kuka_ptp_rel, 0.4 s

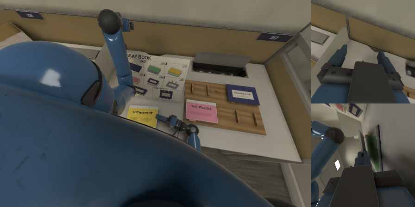R joints -30 -17 108 82 -67 2, 266 130 803, -13 98 -12, 5 -11 -99, 5. L joints 34 34 133 0 -109 0, 517 514 1118, 70 48 -53, 57 -82 0, 94. Torso joints 553. Base. Head 32 65. Camera 82 32 1457, 36 22 -91, 53 -85 0

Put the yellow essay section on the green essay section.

R: PTP_REL {A1 0.01, A2 0.13, A3 -1.93, A4 0.75, A5 0.22, A6 -1.94}
R: GRIP(0.4)
